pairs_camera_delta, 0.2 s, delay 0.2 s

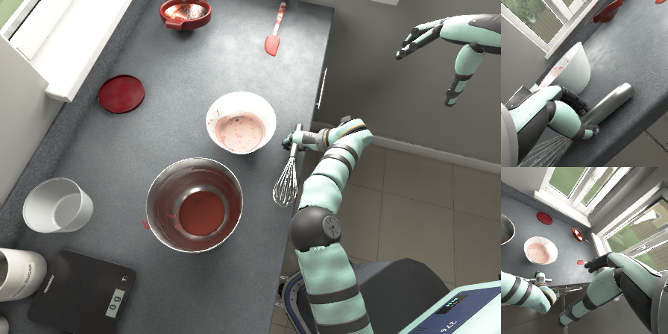R 256 -134 396, -3 36 93, -51 -81 30, 81, tips 13 -10 103, 18 89 104, 3 90 105. L 134 -60 824, -15 29 94, 95 30 6, 24, tips 13 -20 105, 18 -56 105, 3 -56 105. Camera 767, 3 -36 -93

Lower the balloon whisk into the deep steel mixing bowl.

R: position x=+0 y=+0 z=+0 rotation rx=+0.1 ry=+0.0 rz=+0.0 | L: position x=+1 y=-1 z=-2 grip=-19 thumb thumb_x=+3 thumb_y=-31 thumb_z=-12 index index_x=-1 index_y=+18 index_z=-7 middle middle_x=+0 middle_y=+11 middle_z=-4
